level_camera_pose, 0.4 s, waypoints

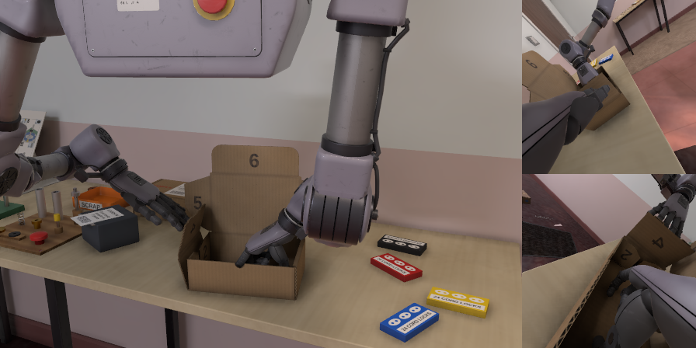R -1 523 1001, 0 100 0, -98 0 20, 40, tips 15 8 117, 24 84 118, 5 43 74, -11 40 66, -27 38 60. L -271 432 1063, 0 100 0, -98 0 19, 28, tips 55 -104 74, 30 -143 97, 5 -151 105, -20 -145 98, -45 -124 84. Base. Camera 533, 0 27 96, 100 1 0
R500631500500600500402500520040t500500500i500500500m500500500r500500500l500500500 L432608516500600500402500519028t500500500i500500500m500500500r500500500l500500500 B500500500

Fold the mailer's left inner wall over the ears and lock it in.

R500634499500600500402500520025t502502501i499495500 L432608515500600500402500519059t516563539i497528523m500523515r502516514l502507508
